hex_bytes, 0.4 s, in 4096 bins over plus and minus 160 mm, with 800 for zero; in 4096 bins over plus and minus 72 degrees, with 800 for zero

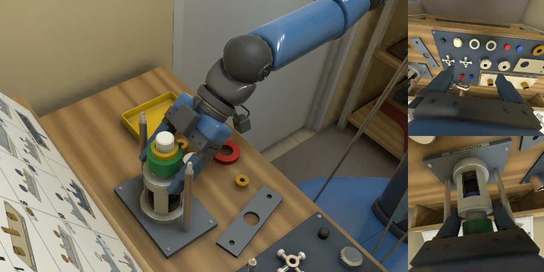R -29 589 464, -55 71 -44, 62 0 -78, 69. L 337 518 306, -23 96 -15, 54 0 -84, 94. Base. Camera 703, 5 73 68, 100 -6 0

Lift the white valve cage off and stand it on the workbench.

65A806659800800800626800800800800800800000800800800
